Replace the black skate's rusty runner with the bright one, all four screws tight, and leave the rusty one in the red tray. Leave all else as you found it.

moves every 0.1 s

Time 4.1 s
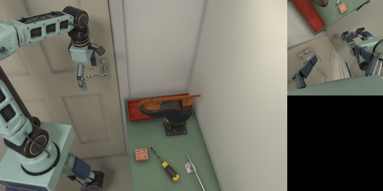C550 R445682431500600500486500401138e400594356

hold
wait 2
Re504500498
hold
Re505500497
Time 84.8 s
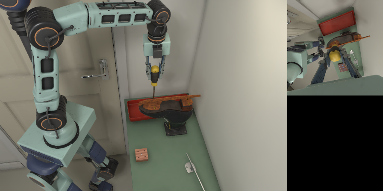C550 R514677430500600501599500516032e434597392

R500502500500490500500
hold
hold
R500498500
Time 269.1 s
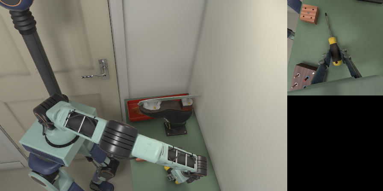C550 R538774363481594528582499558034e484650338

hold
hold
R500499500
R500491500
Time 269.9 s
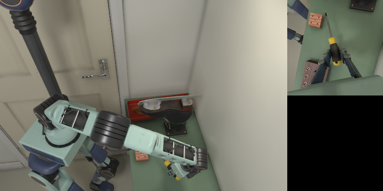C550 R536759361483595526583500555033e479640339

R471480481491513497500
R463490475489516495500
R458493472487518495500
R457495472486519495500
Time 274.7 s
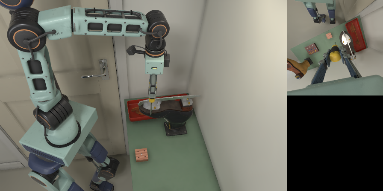C550 R512671407499600500500500600032e425594388

R516492539500493500500
R512502531
R506506521
R501505510
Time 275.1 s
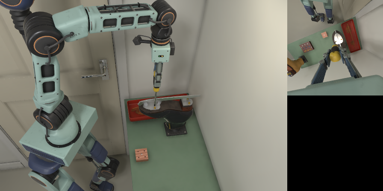C550 R516672419498600500497500600032e436596384

hold
hold
hold
hold
R500502500500500499500
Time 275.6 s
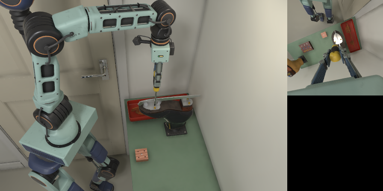C550 R516672419499600500497500600032e436596384

R500505500
R499506500
R500506500
R500505500
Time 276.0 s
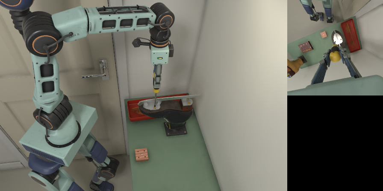C550 R516674419499600500497500600032e435596385

R500504500
R500504500
R500504500
R500505500
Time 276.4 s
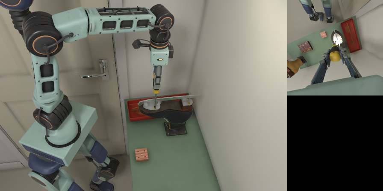C550 R516675420500600500497500600032e435596385

R500506500
hold
hold
R501505499500510500500
R501503499500520500500
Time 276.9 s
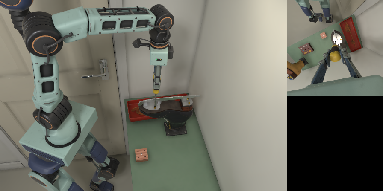C550 R516675419500600501507499600032e435596385

R500503500500523499500
R500503500500523499500
R500503500500523499500
R501503500500524500500
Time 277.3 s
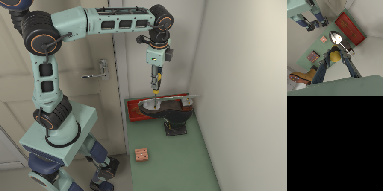C550 R516675419500600500541500591032e434596385

R501503500500526500500
R501503500500531499500
R500503500500541499500
R500503500500550499500
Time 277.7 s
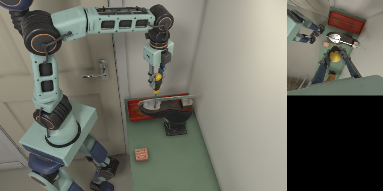C550 R516676419500600500582500557032e434596386

R500503500500554499500
R500503500500555499500
R501503500500555499500
R501503500500555499500
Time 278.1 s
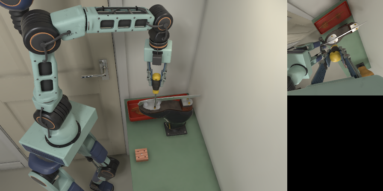C550 R515676419500600500598500478032e434596387

R501502500500556499500
R500502500500554499500
R500501500500554499500
R500501500500556499500
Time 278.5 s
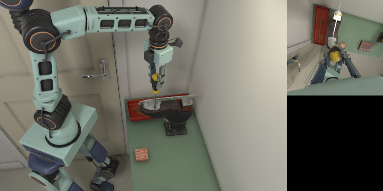C550 R515676419500600500549500413032e433596387

R501501500500556499500
R501501500500554499500
R501501500500555499500
R501501500500555499500
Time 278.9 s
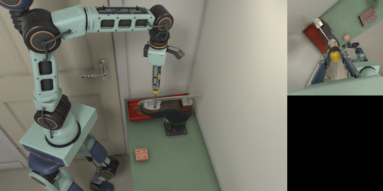C550 R515676420499600500469500405032e433596388

R501501500500555499500
R501501500500554499500
R501501500500555499500
R501501500500554499500
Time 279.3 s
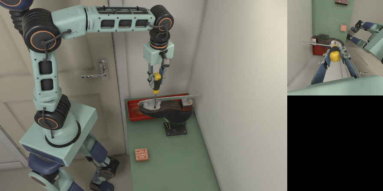C550 R516676420499600500409499459032e434596388

R501501500500555499500
R501501500499554499500
R501501500499554499500
R501501500500553499500
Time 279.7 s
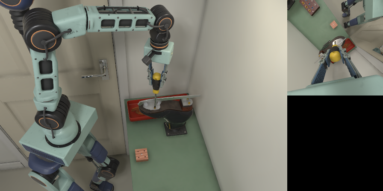C550 R516676420499600500408499540032e434596389

R500501500500544499500
R500501500500532499500
R501501500500519500500
R501501500500506500500
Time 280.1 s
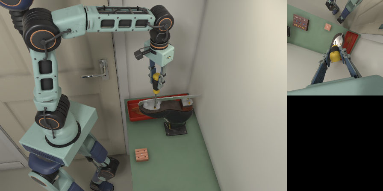C550 R516676420499600500432499573032e433596389

hold
hold
R500499500
R500497500500495500500
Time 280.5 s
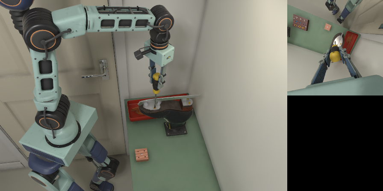C550 R516676420499600500431500573032e433596389

R500497500500482500500
R500499500500468500500
R500500500500456500500
R499500500500449500500
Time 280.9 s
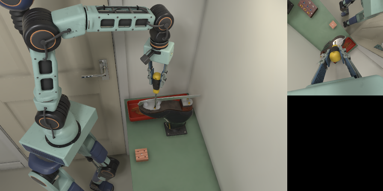C550 R516676420500600500404500527032e433596389

R499500500500446500500
R500500500500446501500
R500500500500445501500
R500500500500445500500
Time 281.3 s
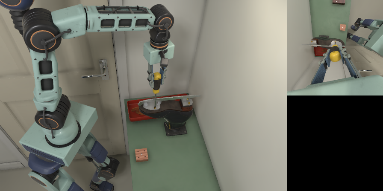C550 R516676420499600500415500448032e433596388

R499500500500445500500
R500500500500445500500
R500500499499446501500
R500500500500446500500
